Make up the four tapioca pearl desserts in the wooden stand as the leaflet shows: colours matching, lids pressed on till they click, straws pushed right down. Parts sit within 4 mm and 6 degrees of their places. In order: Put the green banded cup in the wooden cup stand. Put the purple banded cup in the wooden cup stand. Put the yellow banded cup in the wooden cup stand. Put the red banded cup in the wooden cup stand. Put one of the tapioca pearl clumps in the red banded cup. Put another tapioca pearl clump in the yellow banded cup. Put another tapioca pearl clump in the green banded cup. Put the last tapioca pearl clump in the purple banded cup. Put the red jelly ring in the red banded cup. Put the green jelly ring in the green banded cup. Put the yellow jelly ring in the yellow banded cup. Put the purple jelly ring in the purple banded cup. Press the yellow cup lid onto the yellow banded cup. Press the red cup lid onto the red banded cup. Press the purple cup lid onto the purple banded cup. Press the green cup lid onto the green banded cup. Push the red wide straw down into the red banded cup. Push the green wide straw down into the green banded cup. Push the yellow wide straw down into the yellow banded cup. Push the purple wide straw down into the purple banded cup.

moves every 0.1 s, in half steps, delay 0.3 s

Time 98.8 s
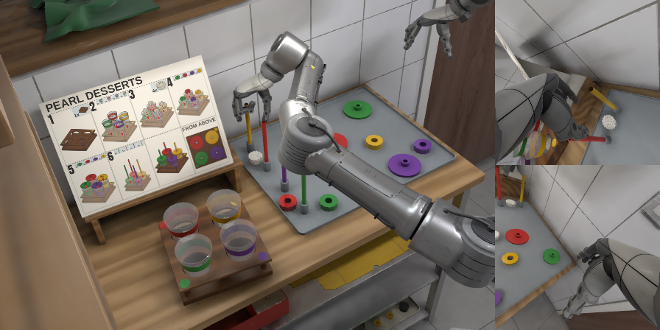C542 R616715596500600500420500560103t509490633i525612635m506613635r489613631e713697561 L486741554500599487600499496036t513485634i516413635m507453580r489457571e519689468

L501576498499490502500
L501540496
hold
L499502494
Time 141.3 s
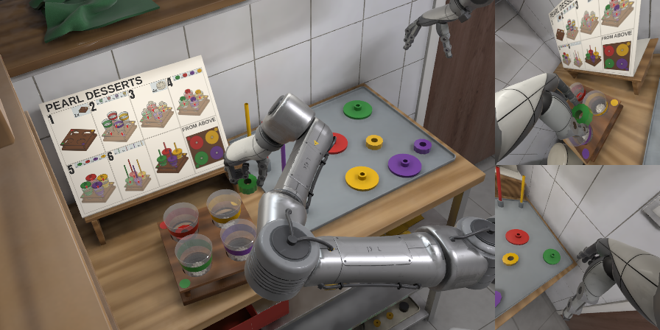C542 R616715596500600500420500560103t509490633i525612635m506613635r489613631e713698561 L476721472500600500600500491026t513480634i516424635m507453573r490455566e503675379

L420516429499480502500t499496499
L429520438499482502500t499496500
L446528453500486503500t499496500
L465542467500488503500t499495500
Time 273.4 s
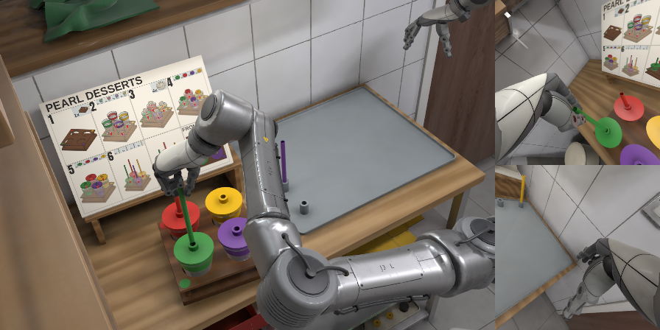C542 R616715596500600500420500560103t509490633i525612635m506613635r489613631e713697561 L451698449496600500600504506001t516462634i517439636m507451568r489453560e507674368

L504508498t500491497
L504508498t500491498
Lt500491498
L503500500t500491497
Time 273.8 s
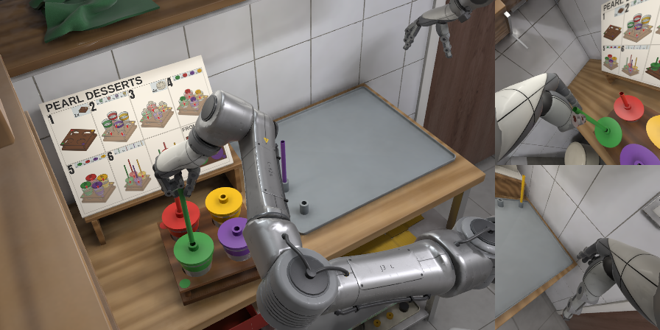C542 R616715596500600500420500560103t509490633i525612635m506613635r489613631e713697561 L451699449496600500600504506001t516462634i517439636m507451568r489453560e507674368

Lt500491497
Lt500491497
Lt500491497
Lt500491497
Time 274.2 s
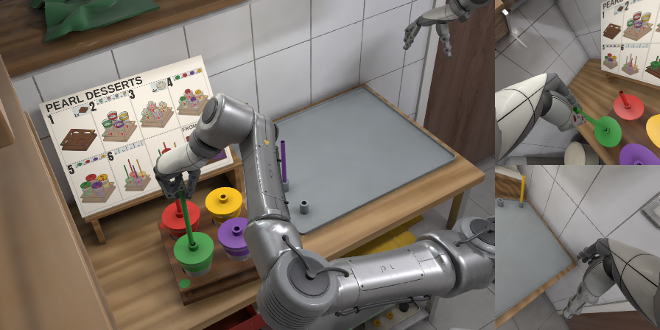C542 R616715596500600500420500560103t509490633i525612635m506613635r489613631e713697561 L451700449496600500600504506001t516462634i517439636m507451568r489453560e507674368

Lt500491498
Lt500491498
L503500500t500491497
L503502500t500491497
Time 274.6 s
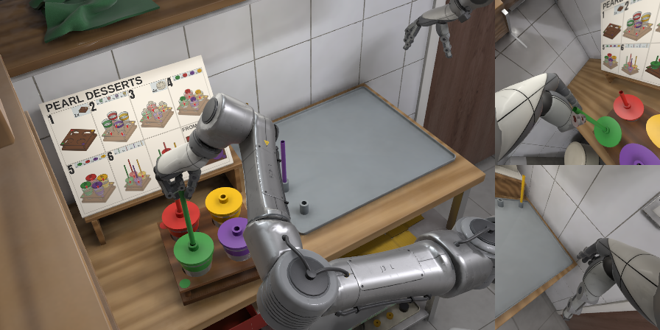C542 R616715596500600500420500560103t509490633i525612635m506613635r489613631e713697561 L451700449496600500600504506001t516462634i517439636m507451568r489453560e507674368

L502508497t500491497
L502510497t500491498
Lt500491498
L503502500t500491497
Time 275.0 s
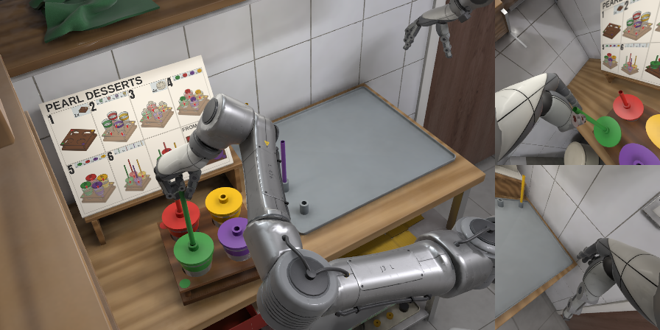C542 R616715596500600500420500560103t509490633i525612635m506613635r489613631e713697561 L451701449496600500600504506001t516462634i517439636m507451568r489453560e507674367

Lt500491497
Lt500491497
L501498498t500491497
L501512498t500491497
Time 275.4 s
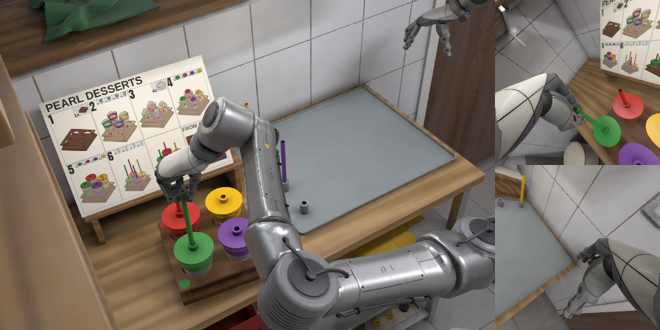C542 R616715596500600500420500560103t509490633i525612635m506613635r489613631e713697561 L451702449496600500600504506001t516462634i517439636m507451568r489453560e507674367

L501528498501498498500t500491498
L500544500t500491498
L500554500498500499500t500491497
L501556498t500491497
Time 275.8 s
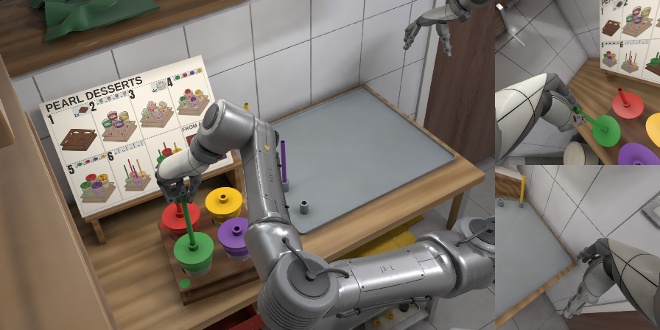C542 R616715596500600500420500560103t509490633i525612635m506613635r489613631e713697561 L451705449497600500600503506001t516462634i517439636m507451568r489453560e507675367

L502550497t500491497
L504538498t500491498
L503528500t500491498
L507520500498500506500t500491497
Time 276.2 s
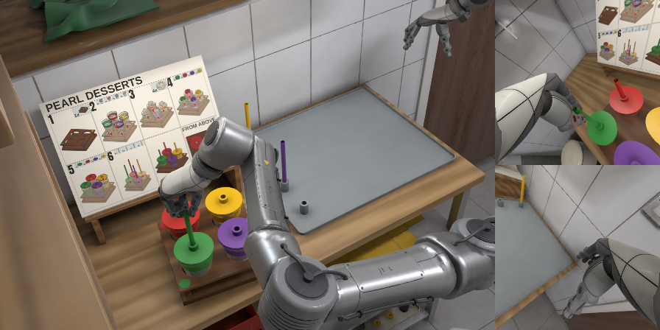C542 R616715596500600500420500560103t509490633i525612635m506613635r489613631e713697561 L450717449498600499600503506001t516462634i517439636m507451568r489453560e507676366

L512514504496500509500t500491497
L505506504496500502500t500491497i502509497e496496512
L496502502499500494500t500491497
L494498495504500491500t500491497
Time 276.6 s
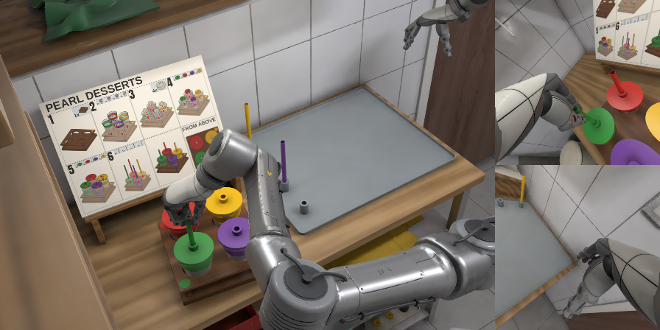C542 R616715596500600500420500560103t509490633i525612635m506613635r489613631e713697561 L451722449494600497600507506001t516462634i517439636m507451568r489453560e507677365

L495500489510500493500t499491498
L502500487512500501500t500491498
L510500490510500507500t500491497
L512500497503500510500t500491497
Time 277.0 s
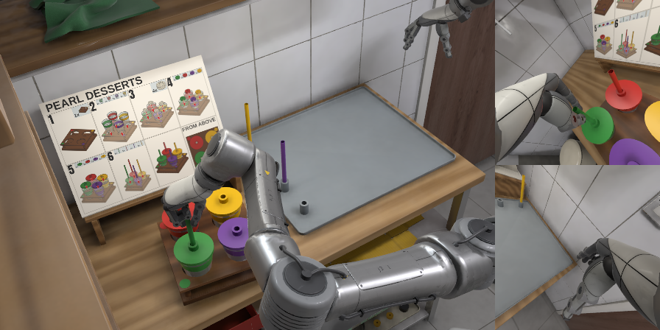C542 R616715596500600500420500560103t509490633i525612635m506613635r489613631e713697561 L450723449499600501600501506001t516462634i518439636m507451568r489453560e507676365

L512500504497500510500t500491497
L504502505495500504500t500491497
L498502503495500496500t500491497
L497506500496500495500t500491498
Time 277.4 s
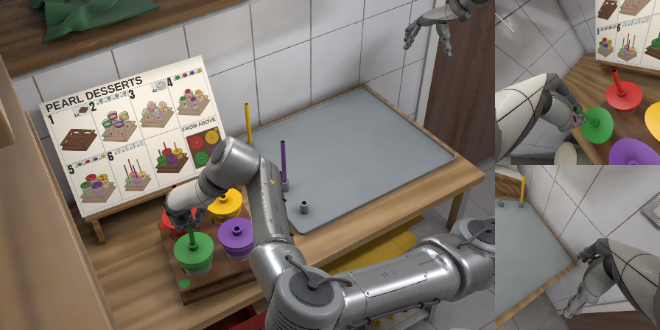C542 R616715596500600500420500560103t509490633i525612635m506613635r489613631e713697561 L452723449492600502600508506001t516462634i518439636m507451568r489453560e509677362

L500508500t500491498
L501502498t500491497
L502498497t500491497
L501498498t500491497
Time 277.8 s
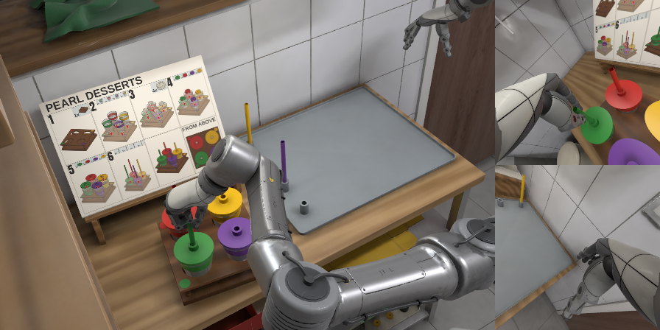C542 R616715596500600500420500560103t509490633i525612635m506613635r489613631e713697561 L451724449495600500600505506001t516462634i518439636m507451568r489453560e508677364

Lt500491498
Lt500491498
Lt500491498
Lt500493498i500507498
Lt500498499i500502499
Lt500501500i501500500
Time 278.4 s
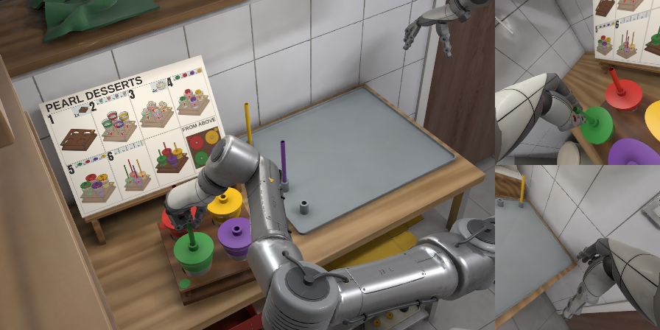C542 R616715596500600500420500560103t509490633i525612635m506613635r489613631e713697561 L451724449495600500600505506001t516462635i518439636m507451568r489453560e508677364

Li501500500
Lt500501500i500499500
Lt500501500
Lt499503500i499497500
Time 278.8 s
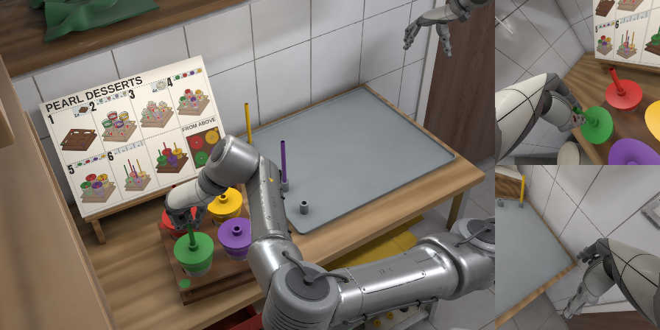C542 R616715596500600500420500560103t509490633i525612635m506613635r489613631e713697561 L451724449495600500600505506004t516464635i518438636m507451568r489453560e508677364

Lt499506500i499492500m500501503r500502503
Lt499506500i499491500m500502505r500503507
Lt499503500m499501508r500503507
Lm499500505r500501506
Lm500499504r500500504
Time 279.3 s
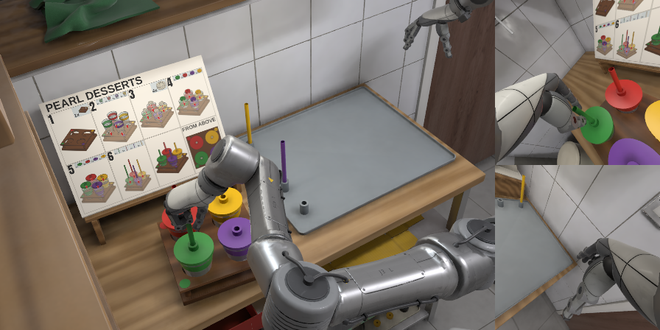C542 R616715596500600500420500560103t509490633i525612635m506613635r489613631e713697561 L451724449495600500600505506010t515468635i517432636m507452570r489454562e508677364

Lm500500502r500500503
Lm500500502
Lm500500502
Lm500500502
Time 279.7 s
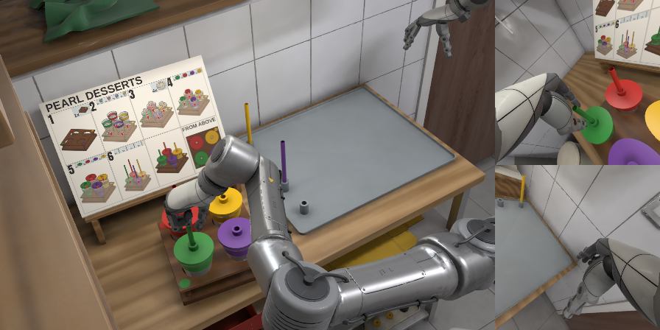C542 R616715596500600500420500560103t509490633i525612635m506613635r489613631e713697561 L451724449495600500600505506014t515470635i517428636m507453577r489456571e508677364

Lm500500502
L503496500i499501500
L503482500
L503466500
L503448500
L506440502
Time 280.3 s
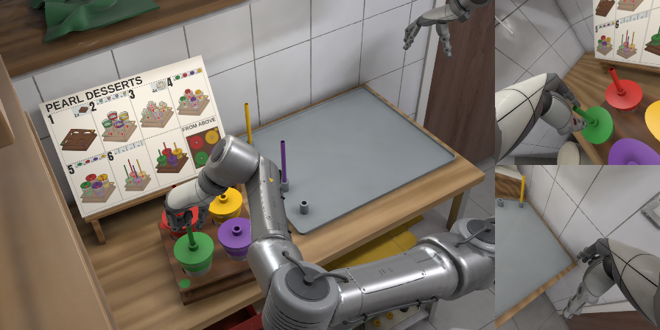C542 R616715596500600500420500560103t509490633i525612635m506613635r489613631e713697561 L451723449495600500600505506014t515470635i516428636m507453580r489456571e508677364

L508452509500502500500
L513470519
L528480543498504499500
L543484569498508499500
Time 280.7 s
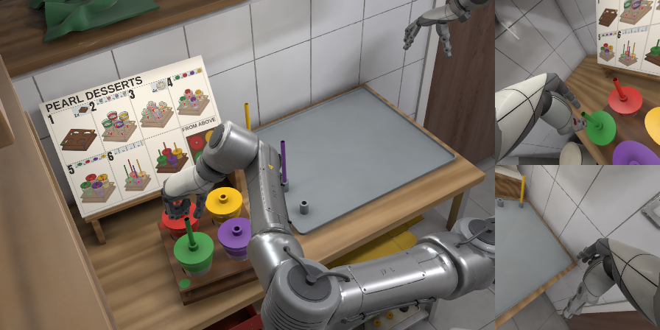C542 R616715596500600500420500560103t509490633i525612635m506613635r489613631e713697561 L452713450495600501600505506014t515470635i516428636m507453580r489456571e508675365

L553490586500510500500
L557496591501510498500e480486572
L557498591500510497500
L555500595501510498500
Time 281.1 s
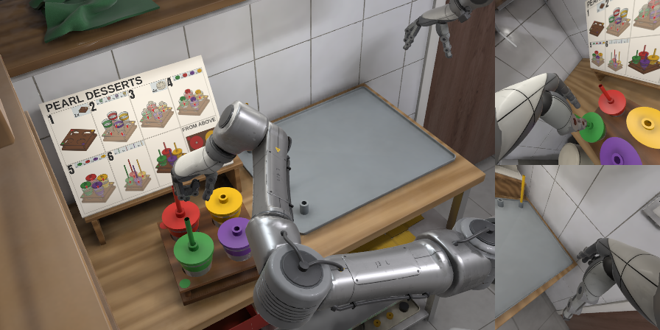C542 R616715596500600500420500560103t509490633i525612635m506613635r489613631e713697561 L459710463495600500600505501014t515470635i516428636m507453580r489456571e504674375

L552502595501510498500
L548502597501510498500
L545502598500510500500
L542502598500510500500e497494595
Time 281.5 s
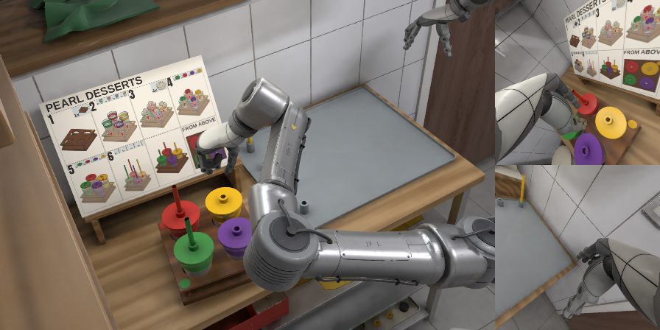C542 R616715596500600500420500560103t509490633i525612635m506613635r489613631e713697561 L472711485497600501600503493014t515470635i516428636m507453580r489456571e501672391

L538500600501510498500
L535500600501508498500
L529502603501508498500
L525502605500510500500
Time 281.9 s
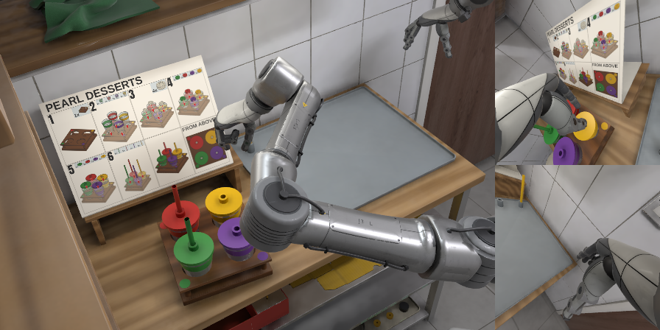C542 R616715596500600500420500560103t509490633i525612635m506613635r489613631e713697561 L480711504498600500599502487014t515470635i516428636m507453580r489456571e500671410

L517502605502510501500
L512500605503508500500e528508600
L502502606503506500500e536508603
L496502606502508501500e543512604
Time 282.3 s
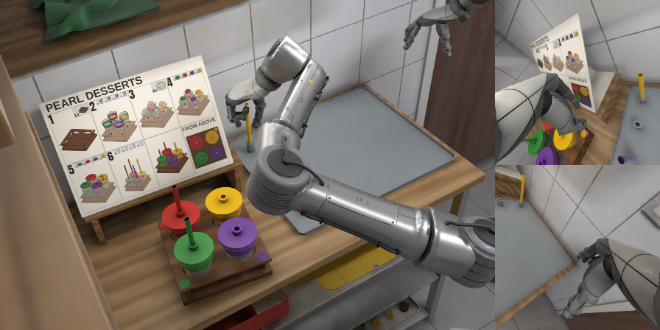C542 R616715596500600500420500560103t509490633i525612635m506613635r489613631e713697561 L485712526499600499598501480014t515470635i516428636m507453580r489456571e504672432

L490504605502508501500
L485508601502506501500
L484518585502504501500
L487526568503504502500
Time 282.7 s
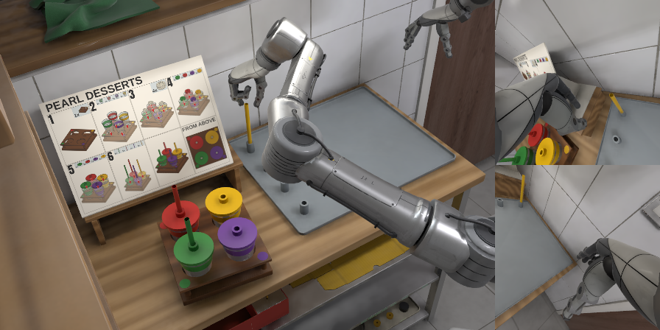C542 R616715596500600500420500560103t509490633i525612635m506613635r489613631e713697561 L485713550500600499597499475014t515470635i516428636m507453580r489456571e513674453

L490530540
L493528517503502502500
L494524501
L498520496
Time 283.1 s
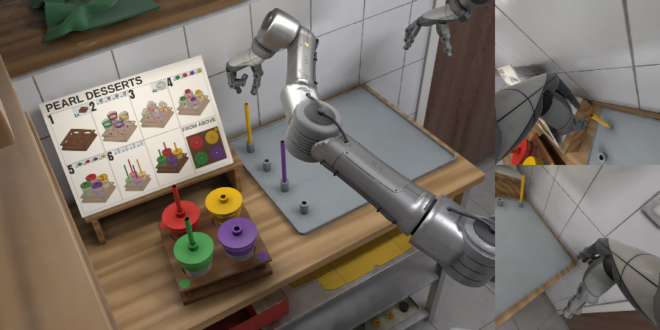C542 R616715596500600500420500560103t509490633i525612635m506613635r489613631e713697561 L483718565501600499596499473014t515470635i516428636m507453580r489456571e523680469

L498512496
hold
hold
hold
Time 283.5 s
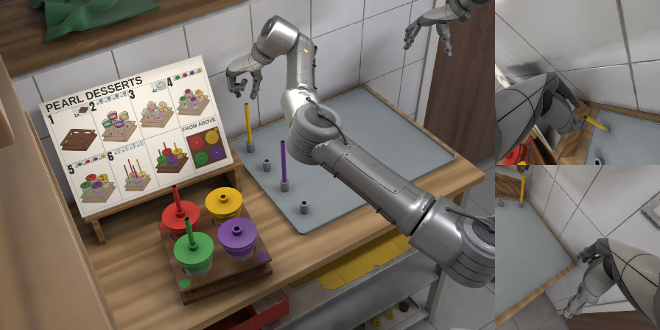C542 R616715596500600500420500560103t509490633i525612635m506613635r489613631e713697561 L482722566500600500596500472014t515470635i516428636m507453580r489456571e522683469

L501498496
hold
L499498494
L499500492
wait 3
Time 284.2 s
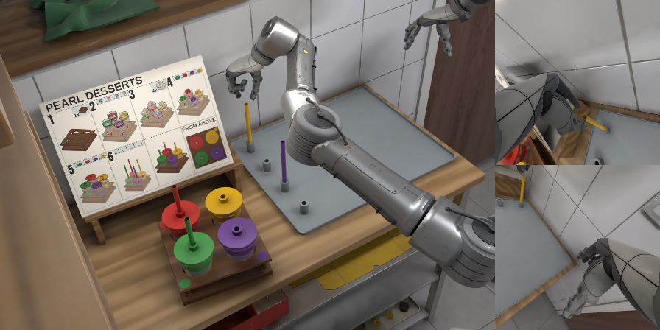C542 R616715596500600500420500560103t509490633i525612635m506613635r489613631e713697561 L482722566500600500596500472014t515470635i516428636m507453580r489456571e522683469

L498522496
L498544496e497520500
L498556496
L499548494
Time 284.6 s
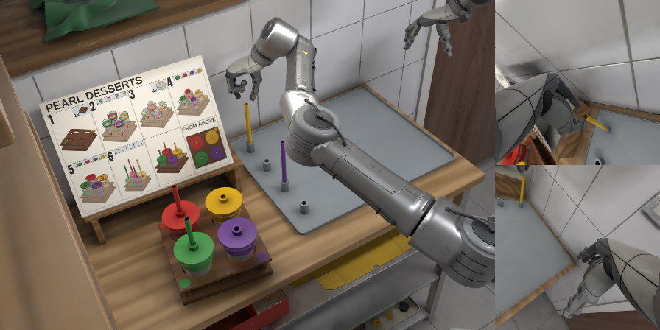C542 R616715596500600500420500560103t509490633i525612635m506613635r489613631e713697561 L482723566500600500596500472014t515470635i516428636m507453580r489456571e521684469

L501532496
L501514496
hold
hold
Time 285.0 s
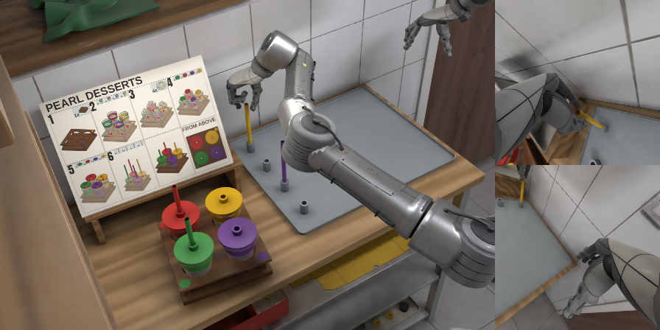C542 R616715596500600500420500560103t509490633i525612635m506613635r489613631e713697561 L482734565500600500596500472014t515470635i516428636m507453580r489456571e519688468

hold
Lt501495500i501506500
Lt501494500i501507500
Lt501494500i501508500
Lt501494500i501507500
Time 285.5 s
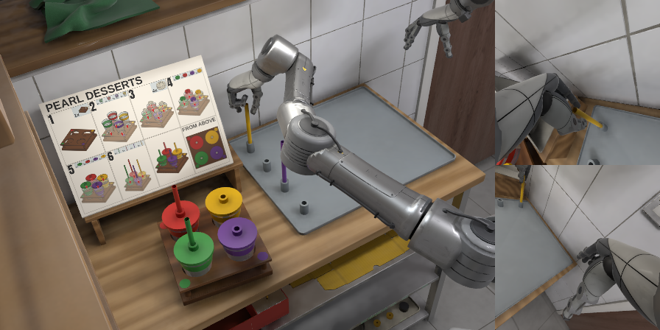C542 R616715596500600500420500560103t509490633i525612635m506613635r489613631e713697561 L482735565500600500596500472010t516468635i517431636m507453580r489456571e519688468

Lt501495500i501507500
Li500506500
Lt500495498i500507497
Lt501490497i501510496m500500497r500500497
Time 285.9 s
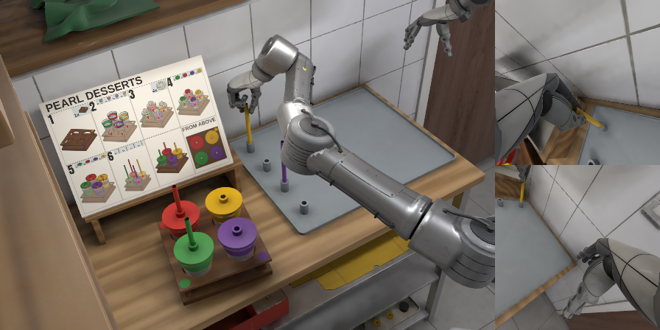C542 R616715596500600500420500560103t509490633i525612635m506613635r489613631e713697561 L482735565500600500596500472001t516463635i518438637m507453580r489456571e519688468

L501492496t501489496
L501478496t501490497m500500496r500500497
L501454496t501491497m500500497r500500497
L501430496t501491497m500500497r500500497
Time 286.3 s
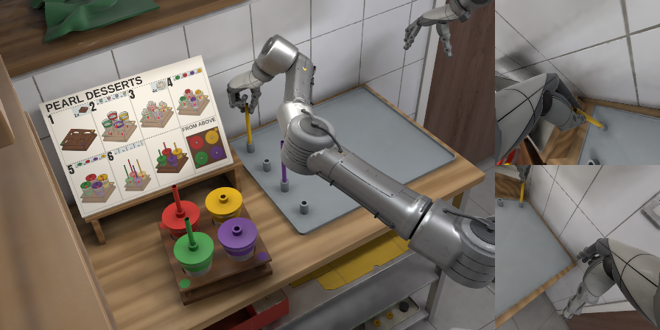C542 R616715596500600500420500560103t509490633i525612635m506613635r489613631e713697561 L482734565500600500596500472000t516462635i517439636m507453577r489456569e519688468

L502434497t501491497m500500497r500500497
L501464496
Lt501491498m500500497r500499497
hold
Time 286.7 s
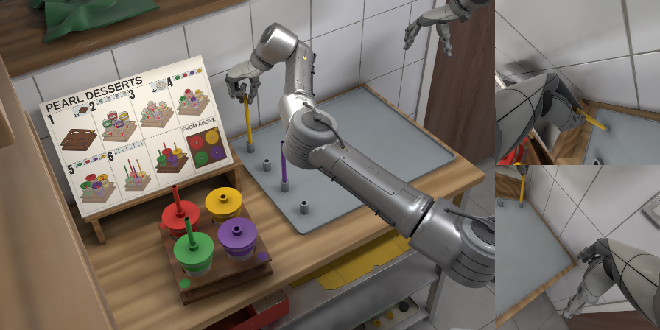C542 R616715596500600500420500560103t509490633i525612635m506613635r489613631e713697561 L482722565500600500596500472000t516462634i517439636m507453573r489456564e521683468

L500498497t501491498m500500497r500499498
Lt501491497m500500497r500499498
hold
hold
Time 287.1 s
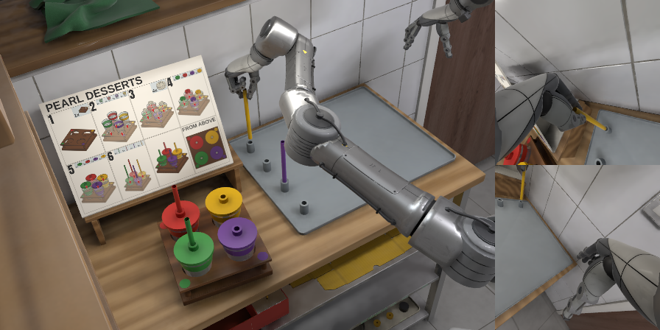C542 R616715596500600500420500560103t509490633i525612635m506613635r489613631e713697561 L482722565500600500596500472000t516462635i517439636m507452570r489455562e522682469

L502490491t501491498m500499499r500499500
L503478482t500491498
L506470458t501491497e479476465
L513468432t501491497
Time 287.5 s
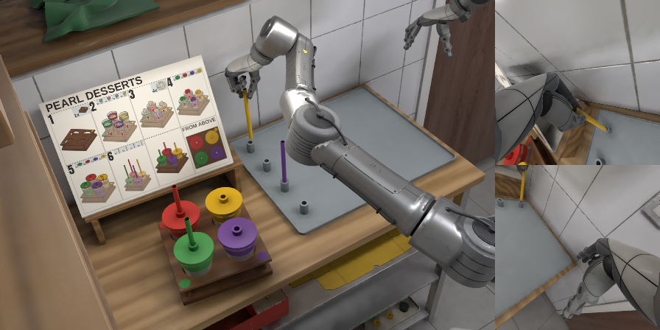C542 R616715596500600500420500560103t509490633i525612635m506613635r489613631e713697561 L482721565500600500596500472001t516463634i517439636m507452568r489454560e522682468

L516470407t500491497
L519472393t500491498
L520478385t500491498
L520480385t500490497e463480398
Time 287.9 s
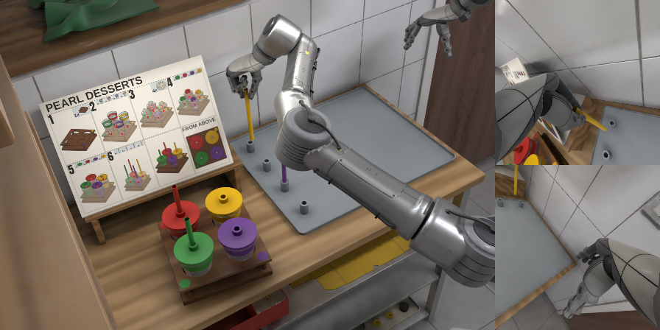C542 R616715596500600500420500560103t509490633i525612635m506613635r489613631e713697561 L484715553499600501596501472001t516462634i517439636m507451568r489454561e513676455

L513478388t500490497e472480400
L503474388t500491497e478482402
L486468391t500491497
L473460395t500491497
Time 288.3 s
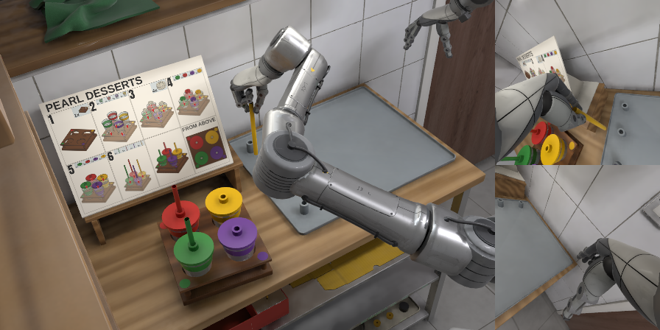C542 R616715596500600500420500560103t509490633i525612635m506613635r489613631e713697561 L488710530499600501596501472001t516462634i517439636m507451568r489454561e504672432

L458452402t500491498
L449450408498500499500t500491498
L442452410t500491497
L442458413t500491497
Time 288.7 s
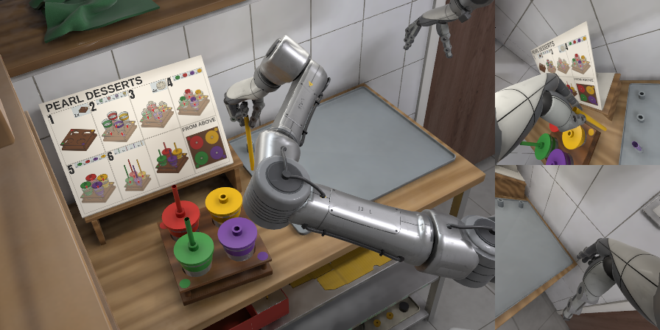C542 R616715596500600500420500560103t509490633i525612635m506613635r489613631e713697561 L482703508500600501596501472001t516462634i517439636m507451568r489454561e501669411

L451470422t500491497e507498440
L460486436t500491498e506500452
L475498459t500491498
L487508481t500491497
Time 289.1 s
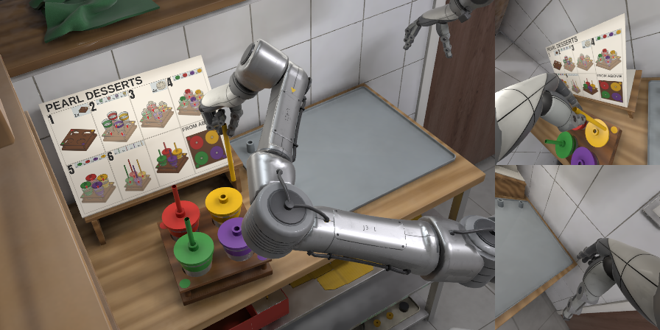C542 R616715596500600500420500560103t509490633i525612635m506613635r489613631e713697561 L470694491500600501596500472001t516462634i517439636m507451568r489454561e502668396

L498514493t500491497
L502518497t500491497
L502514497t500491498
Lt500491498
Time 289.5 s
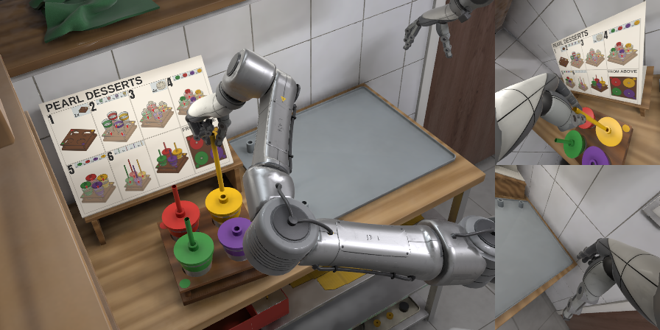C542 R616715596500600500420500560103t509490633i525612635m506613635r489613631e713697561 L466696485500600501596500472001t516462634i517439636m507451568r489454561e502669391

L501500498t500491497
Lt500491497
Lt500491497
Lt500491497
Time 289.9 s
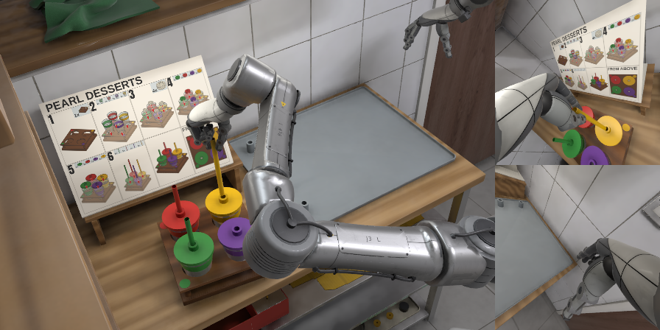C542 R616715596500600500420500560103t509490633i525612635m506613635r489613631e713697561 L466698485500600500596500472001t516462635i517439636m507451568r489454561e502670390

Lt500491498
Lt500491498
L503498500t500491497
Lt500491497
L503498500t500491497
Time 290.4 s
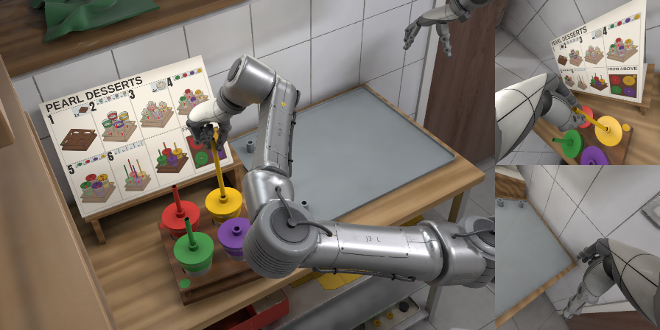C542 R616715596500600500420500560103t509490633i525612635m506613635r489613631e713697561 L466698485500600500596500472001t516463635i517439636m507451568r489454561e502670390

Lt500491498
Lt500491498
Lt500491497
L500500500t500491497
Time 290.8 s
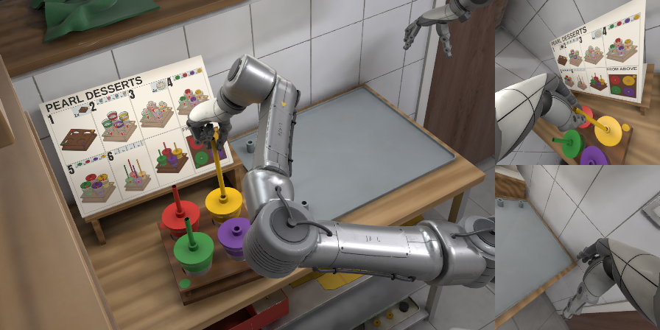C542 R616715596500600500420500560103t509490633i525612635m506613635r489613631e713697561 L466698485500600500596500472001t516463634i517439636m507451568r489454561e502670390

L499506502t500491497
L497510500t500491498
Lt500491498
L501502498t500491497
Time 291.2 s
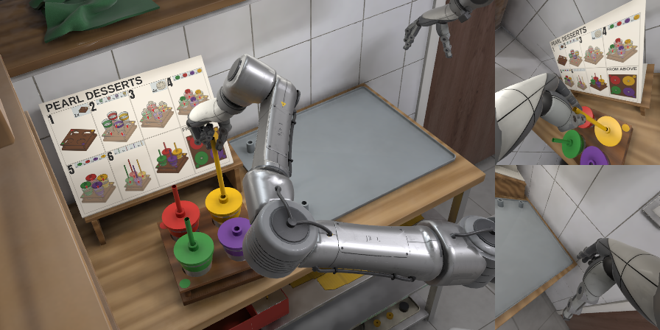C542 R616715596500600500420500560103t509490633i525612635m506613635r489613631e713697561 L466699486500600500596500472001t516462634i517439636m507451568r489454561e501670391

Lt500491497
Lt499491497
Lt499491497
Lt499491497
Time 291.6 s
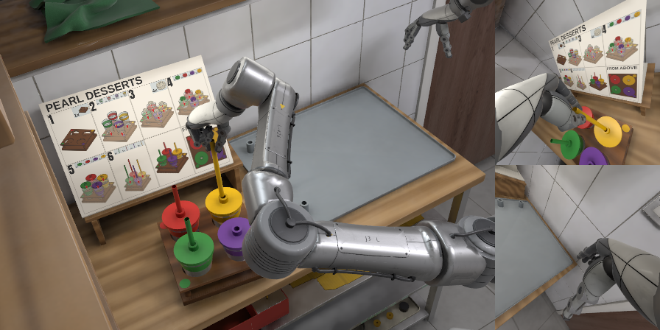C542 R616715596500600500420500560103t509490633i525612635m506613635r489613631e713697561 L466700486500600500596500472001t516462634i517439636m507451568r489454561e501671391

Lt499491497
Lt499491498
L502500497t499491498
L502502497t499491497
L502506497t499491497
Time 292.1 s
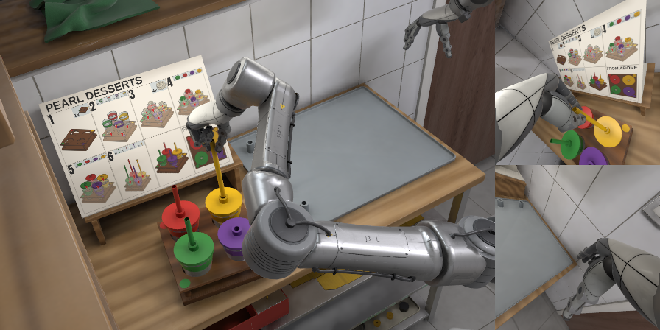C542 R616715596500600500420500560103t509490633i525612635m506613635r489613631e713697561 L466700486500600500596500472001t516462634i517439636m507451568r489454561e501671391

L504510498t499491497
L503510500t499491498
L501504498t499491498
Lt499491497
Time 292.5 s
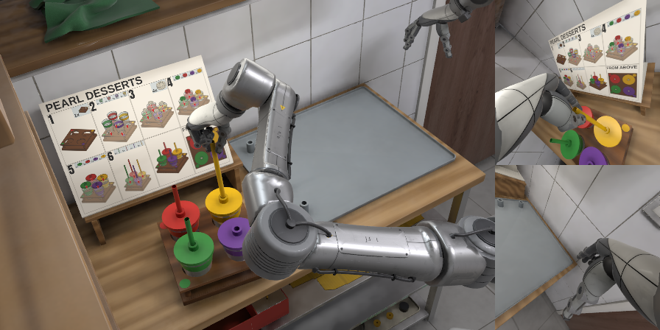C542 R616715596500600500420500560103t509490633i525612635m506613635r489613631e713697561 L466702485500600501596500472001t516462634i517439636m507451568r489454561e501671390

Lt499491497
Lt499491497
L504506501t499491497
L508520503498500503500t499491497
